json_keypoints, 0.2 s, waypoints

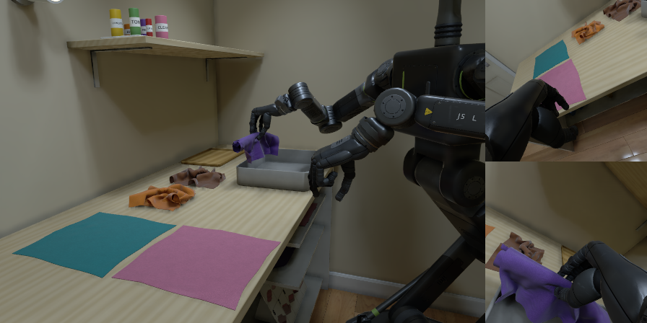R 478 -356 978, 33 -19 -92, 69 -62 37, 11, tips 15 24 125, 23 50 125, 3 50 127, -13 56 121, -28 49 109. L 425 241 943, 3 -13 -99, -90 42 -9, 19, tips 15 -23 124, 16 -70 125, 6 -43 74, -10 -40 66, -21 -39 59. Base. Camera 699 926 1191, -13 -96 -24, -99 14 -2
{"right": {"points": [439.2, -332.9, 1088.9, 467.9, -346.6, 972.1, 489.1, -365.9, 983.7], "thumb": [14.9, 24.0, 125.2], "index": [22.7, 50.2, 125.4], "middle": [3.0, 49.7, 126.8], "ring": [-12.7, 55.6, 121.1], "little": [-27.6, 48.6, 108.8]}, "left": {"points": [421.4, 257.4, 1061.8, 407.6, 249.5, 941.3, 442.6, 233.1, 944.6], "thumb": [15.2, -23.0, 124.2], "index": [15.5, -70.3, 125.0], "middle": [6.2, -43.3, 74.0], "ring": [-9.7, -40.5, 66.0], "little": [-21.3, -38.8, 59.2]}, "base": [0.0, 0.0, 0.000]}

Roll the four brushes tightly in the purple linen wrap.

{"right": {"points": [438.6, -332.2, 1089.2, 471.4, -349.7, 974.6, 485.2, -362.0, 982.2], "thumb": [16.2, 41.1, 121.2], "index": [20.7, 42.6, 122.6], "middle": [4.3, 44.4, 123.9], "ring": [-12.9, 54.9, 121.3], "little": [-27.7, 50.0, 109.2]}, "left": {"points": [422.0, 258.0, 1061.8, 407.2, 249.8, 941.4, 442.7, 233.6, 944.5], "thumb": [15.3, -23.1, 124.1], "index": [15.6, -70.8, 125.0], "middle": [6.1, -44.0, 74.2], "ring": [-9.8, -40.6, 65.7], "little": [-21.0, -38.8, 59.2]}, "base": [-4.0, -9.8, 0.027]}
